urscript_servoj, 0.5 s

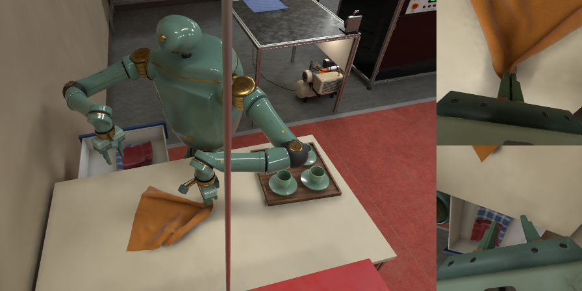R joints 90 36 -75 114 127 -125 40, 461 -134 908, 1 0 -100, 98 -19 0, 48. L joints 83 63 -80 124 114 -108 56, 421 269 846, -2 0 -100, -63 -77 1, 2. Torso joints 239. Base. Camera 969 668 1774, -61 -38 -69, -51 86 -2
servoj([1.5727, 0.6280, -1.3164, 1.9827, 2.2207, -2.1791, 0.7015]) # right
rq_move(144) # right
servoj([1.4476, 1.0966, -1.3914, 2.1625, 1.9969, -1.8922, 0.9746]) # left
rq_move(250) # left
set_torso([0.239])
set_base([0.000, 0.000, 0.0000])

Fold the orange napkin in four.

servoj([1.5588, 0.4506, -1.3452, 1.8693, 2.1655, -2.1704, 0.6491]) # right
rq_move(255) # left
set_base([0.000, 0.000, -0.0009])
